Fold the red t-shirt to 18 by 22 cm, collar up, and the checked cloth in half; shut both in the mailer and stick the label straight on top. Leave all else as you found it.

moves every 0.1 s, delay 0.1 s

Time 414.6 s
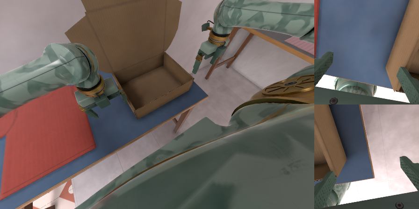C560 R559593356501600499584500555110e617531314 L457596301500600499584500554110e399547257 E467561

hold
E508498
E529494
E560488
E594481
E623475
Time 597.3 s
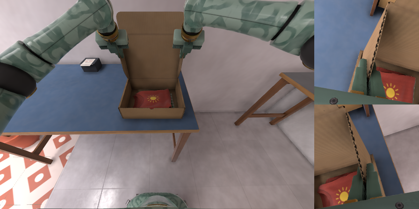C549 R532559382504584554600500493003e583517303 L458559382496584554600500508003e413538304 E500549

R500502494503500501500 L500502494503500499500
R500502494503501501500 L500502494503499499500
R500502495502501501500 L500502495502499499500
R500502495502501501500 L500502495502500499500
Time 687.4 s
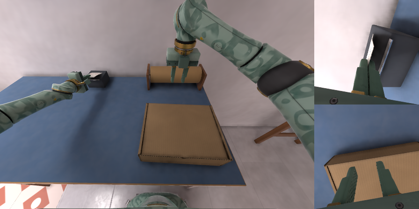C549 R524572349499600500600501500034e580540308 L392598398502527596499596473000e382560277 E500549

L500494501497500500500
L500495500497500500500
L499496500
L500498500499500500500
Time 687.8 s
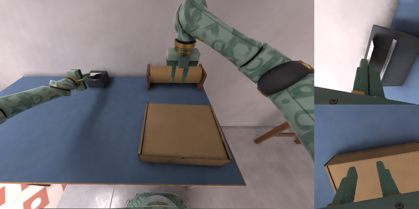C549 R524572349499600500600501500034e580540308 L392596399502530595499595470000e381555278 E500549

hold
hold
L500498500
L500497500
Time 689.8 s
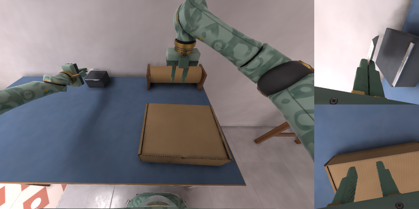C549 R524572349499600500600501500034e580540308 L392587399502526596499596474000e379551277 E500549

L500493497502500500500
L500494497502500500500
L500494497502500500500
hold
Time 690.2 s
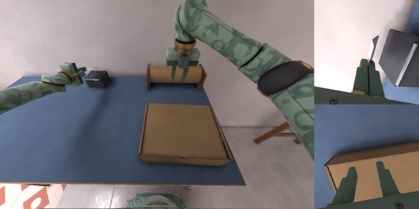C549 R524572349499600500600501500034e580540308 L392584398502523597500597477000e378551275 E500549

hold
hold
B498499500
B489496498
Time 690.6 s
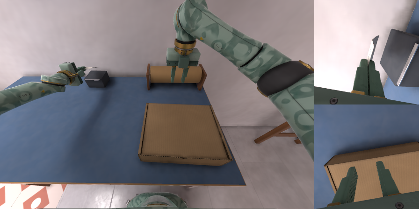C549 R524572349499600500600501500034e580540308 L392584398502523597500597477000e378551275 E500549

B475491496
B462486494
L501495496501500500500 B452481494
B445479492
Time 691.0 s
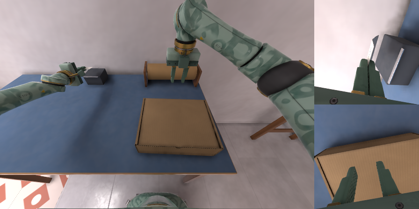C549 R524572349499600500600501500034e579540310 L392584398502523597500597477000e377551277 E500549

B442478491
B444479491
B450481492
B459485494
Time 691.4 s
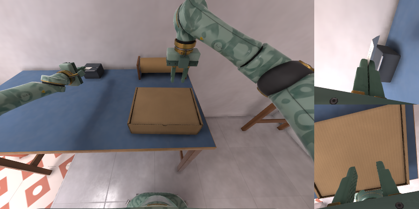C549 R524572349499600501600501500034e578540311 L392584398502522597500597478000e376552277 E500549

B472490496
B485495498
hold
hold
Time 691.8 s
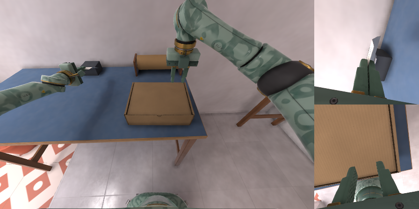C549 R524572349499600501600501500034e580540308 L392584398502522597500597478000e378552275 E500549

hold
hold
hold
hold
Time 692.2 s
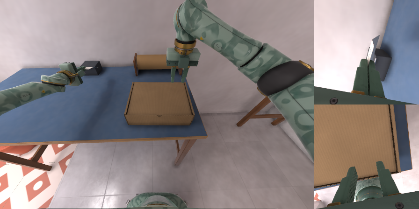C549 R524572349499600500600501500034e580540308 L392584398502522597500597478000e378552275 E500549

R500500500500498500500 L505499496
R500500500500496500500 L511497492
R500501501500493500500 L518496488
R500502502500491500500 L522497486499500500500
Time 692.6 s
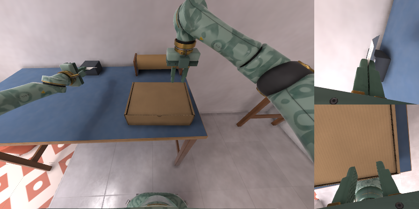C549 R524572349499600500600501504034e580540308 L395583396502522597500597478000e377551274 E500549

R500503503500490500500e499499500 L525497484
R501503503500489500500 L528496482
R501502503501488500500 L529496481
R500502503501488500500 L529497482
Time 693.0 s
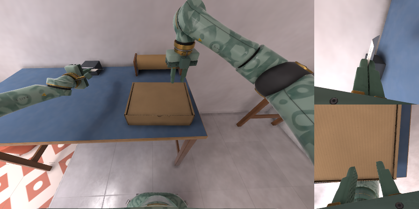C549 R524573350499600500598501520034e579540308 L406582389502523597500597477000e375550272 E500549

R500502503500488500500 L530496484499500500500
R500503503500488500497e499499501 L530497484
R500502503501488500500 L530497483
R500502503501489500500 L529497483e503500505
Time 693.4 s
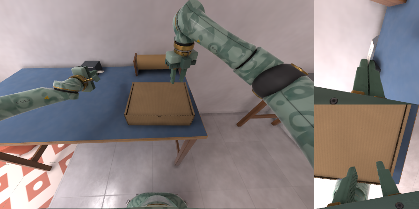C549 R524574352499600500593501536034e578541308 L418581382502524597500597476000e375550271 E500549

R499502502500488500500 L530497484
R500503502500488499500 L530498485499500500500
R500503503500488499500 L530499484
R500503503500488500500e498499500 L530498485
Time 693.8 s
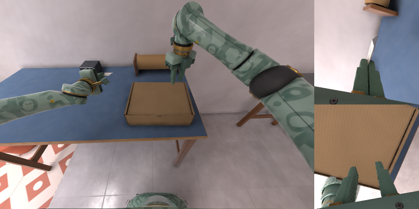C549 R523576353499600500585500552031e577543308 L430580376502525597500597475000e377551273 E500549

R500503503501488500500 L530498485500499500500
R500502503501488500500 L530499485
R500503503500488500500 L530500486499500500500
R500502503500488500500 L530500487
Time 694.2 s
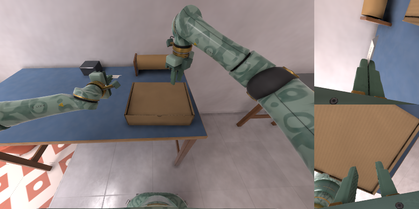C549 R523577355499600500575501566031e575544308 L443580370501525597500597475000e380553278 E500549

R500502503501488500500 L531500486e515507516
R500502503501488500500 L531500486
R500503503500488499500e497499500 L530499487
R499503503500488500497 L530500487499499500500
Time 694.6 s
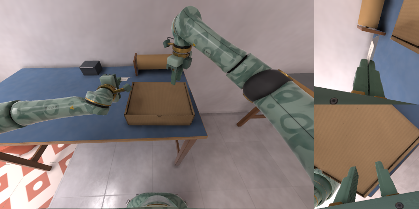C549 R523578356499600500562500578031e574546308 L456580364501526597500597474000e386556284 E500549

R500502503500487500500 L531500487
R500503503500487500500 L532502487499500501500
R500502504501487500500 L531501488
R499503503501488500500 L531501488e527513514
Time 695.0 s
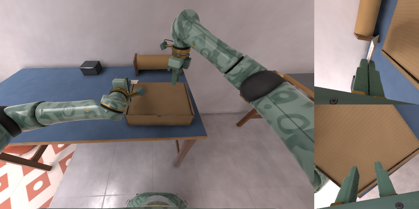C549 R523580358500600499546501589028e572547309 L469581359501527596500596473000e396562290 E500549

R500503503501488499500e498501501 L531501488e529512513
R500503503500488499500 L532502488499500500500e530514512
R500502503500487500500 L532502489e532515509
R500503503500487500500 L532502489e533515508
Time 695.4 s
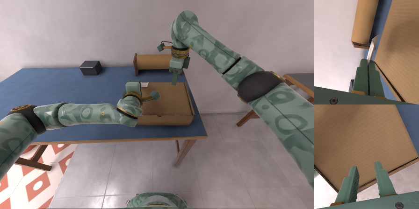C549 R523581359500600500530500595028e571547309 L482581354501528596500596472000e407567295 E500549

R500502503501487500500 L532502489500499500500e533514506
R500503503501487500500 L531503489
R500502503500488500500 L530503490
R500503503500490500497 L527503491499500500500
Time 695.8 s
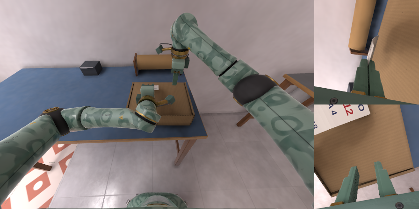C549 R523583361500600500511500599028e569550309 L495583350500529596500596471000e421574298 E500549

R499501502501492500497 L521502493
R500501501501494500500 L515501495
R500500500500496500500 L508500497
hold
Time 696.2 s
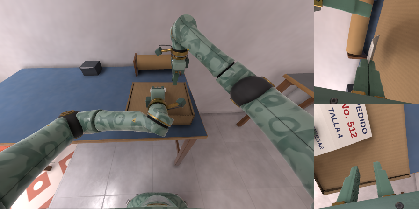C549 R523583362500600500500500600025e567551309 L503584347499529596500596471000e431578298 E500549

hold
hold
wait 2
R499499500 L501502500
R498500499 L501504500
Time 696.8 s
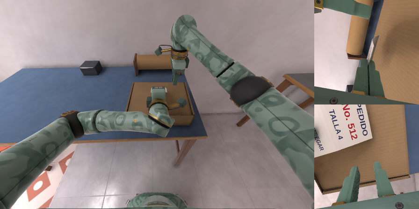C549 R523583362500600500500500600025e567551309 L504583347500529596500596471000e431578298 E500549

R497500499 L501506500
R496501498 L500508501500501500500e497497502
R494502498 L500510501e497497502
R491503497 L500511500e498500500
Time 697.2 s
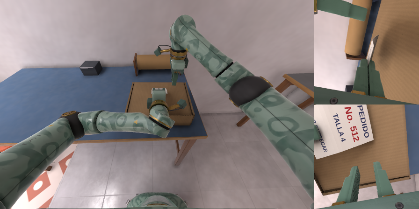C549 R522584361500600500500500600025e566551309 L504586348500529596500596471000e431578298 E500549

R490504497 L500510499e500502498
R489504497 L500509498499500500500
R489504498 L500507497498500500500
R489504498 L500507495497500500500
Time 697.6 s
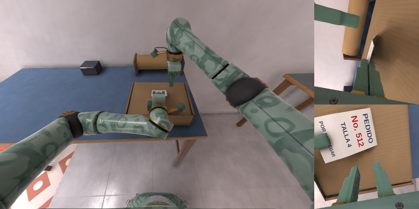C549 R518585360500600500500500600025e564552309 L504590348501530596499596470000e431578298 E500549

R490504498 L500505495497500500500
R490504497 L500505495497500500500
R490505497 L501505496497500500500
R490505498 L501505497497500500500
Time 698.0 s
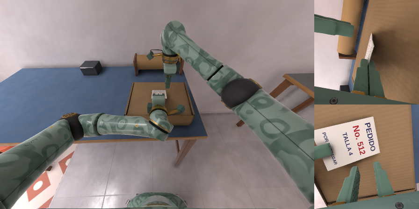C549 R514587360500600500500500600025e561553308 L504593346500534594499594466000e431580297 E500549

R490505498 L500505498498500500500
R490505498 L500504498498500500500
R490506498 L500504498498500500500
R491507498 L500504499497500500500
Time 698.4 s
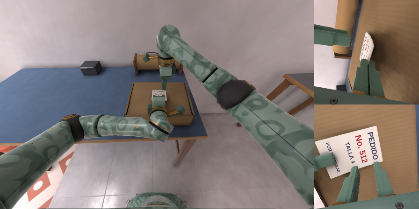C549 R509590359500600500500500600025e557554308 L504595345500537593500593463000e431581296 E500549

R492508498 L500504499
R493508498 L500504499498500500500
R494508499 L500504499498500500500
R495507500 L500503499498500500500
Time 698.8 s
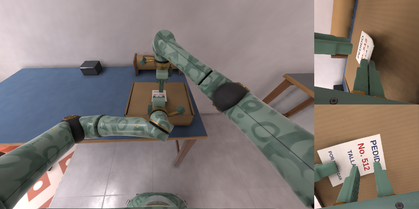C549 R506593358500600500500500600025e555555307 L504597345500540592499592460000e431581296 E500549

R496506500 L500502499
R497504499 L500501499499500500500
hold
hold
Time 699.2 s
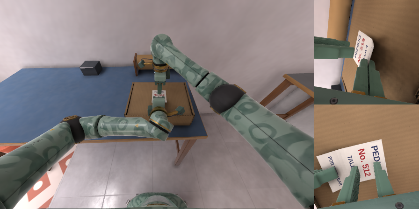C549 R504596358500600500500500600025e553557307 L504598345500542591500591458000e431582296 E500549

R500500499
hold
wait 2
L500500498
hold
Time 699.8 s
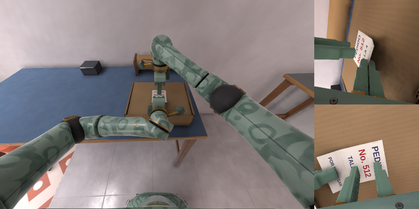C549 R504596358500600500500500600025e553557307 L504598345500542591500591458000e431582296 E500549

hold
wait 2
R500500500
R500503500
R500505499
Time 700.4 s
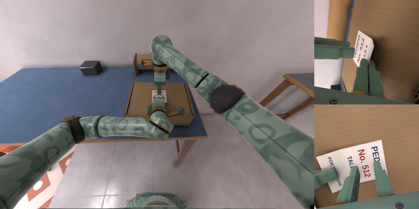C549 R504596358500600500500500600025e553557307 L504599344500542591499591458000e431582295 E500549

R500506499 L500500500
R500505500
R500504500
R500504499
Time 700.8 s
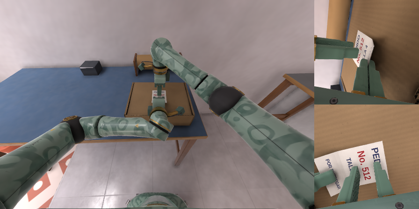C549 R504599358500600500500500600025e553558307 L504599345500542591500591458000e431582296 E500549

R500504499
R500503500
R500503500
R500503499
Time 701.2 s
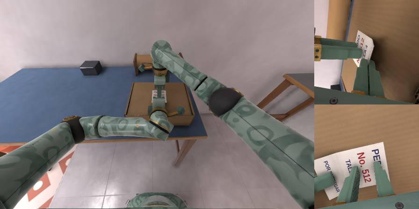C549 R504600358500600500500500600025e553559306 L504599345500542591500591458000e431582296 E500549

R500503499
R500503500
R500504500
R500505500
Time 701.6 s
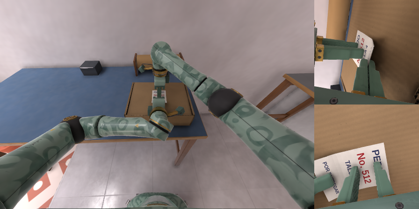C549 R504601358500600500500500600025e553560306 L504599345500543590499590457000e431582296 E500549

R500506500
R500500499 L500500500500500500500
hold
R500500500
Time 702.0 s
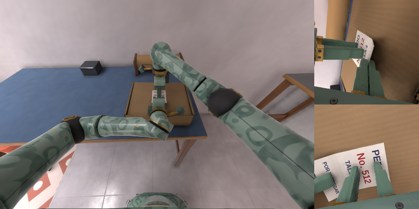C549 R504602358500600500500500600025e552560306 L504599345500543590499590457000e431582296 E500549

hold
hold
hold
R501500499 L500497499
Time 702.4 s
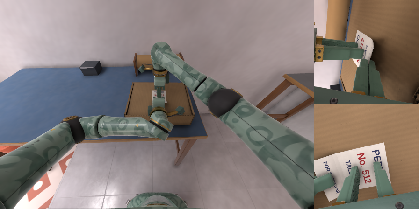C549 R504602358500600500500500600025e553560306 L504599345500543590499590457000e431582296 E500549

L500494500501500499514
L500493499
L500496498
L500498497
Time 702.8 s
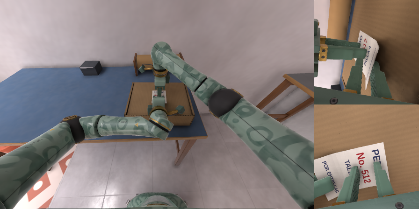C549 R504602358500600500500500600025e553560306 L504598345501542591500591458014e431582296 E500549

L501499496
L501498494
L500497492
L500496491500500500503
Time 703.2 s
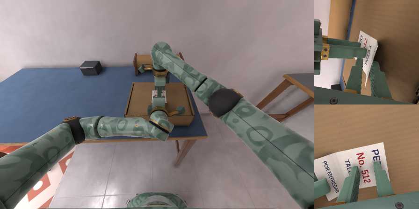C549 R504602358500600500500500600025e553560306 L504597343501542591500591458014e431583295 E500549

L500496490500500500504
L500496490
L499496490
L500496491
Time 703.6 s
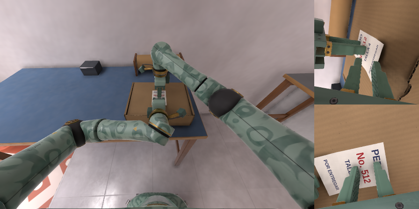C549 R504602358500600500500500600025e553560306 L504596339501543590500590457018e432585293 E500549

L500496492499500500500
L500496494499500500503
L500497495
hold
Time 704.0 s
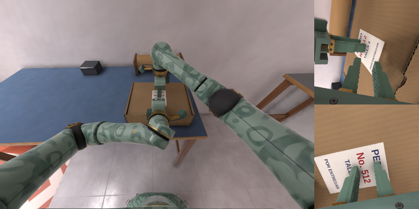C549 R504602358500600500500500600025e553560306 L504594336501544590500590456021e433587292 E500549

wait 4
L500500500
hold
hold
hold
L494498499e494497501
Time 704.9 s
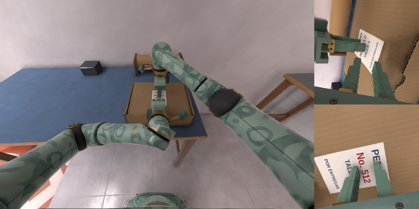C549 R504602358500600500500500600025e553560306 L504594336501543590500590457021e433588292 E500549

L486496499500500500504e487497500
L478494499e480497498
R499499500 L473493498499500500505e476497497
R498497499500501500500 L469491498498499500500e472495496
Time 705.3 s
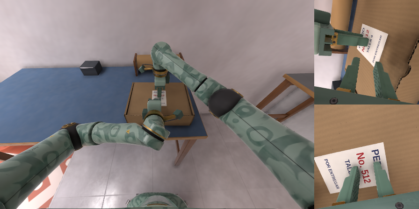C549 R504602358500600500500500600025e553560306 L499593336501544590500590456025e428587291 E500549

R498494499500501500491 L466491499498499501504
R499492498 L465490499498499501500
R500493497500500500493 L465491499497500500507
R500495494 L466491500496500500500
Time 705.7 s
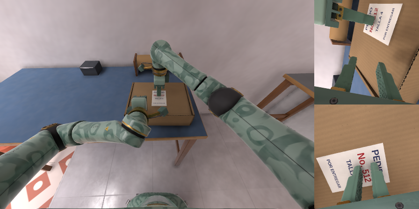C549 R504600358500600500501500600016e553559306 L485589335500546589500589454034e415584289 E500549

R500497490500500500494 L466491501495500500507e467483493
R500499485 L467491502494500500500e468480493
R501499482 L467490504493500501508e468478491
R500500479 L467491505492499501500e469477490
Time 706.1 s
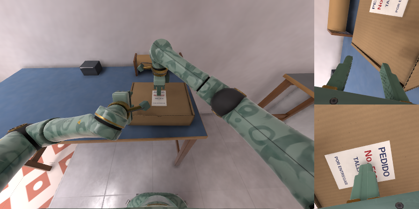C549 R504598354500600501500499600000e556560306 L471586336501553585500585447048e401577286 E500549

R500500478 L466491507491499500507
R500502480 L466492509489500500500
R500503484 L467492510487500501508
R500505488 L468492511486500501500
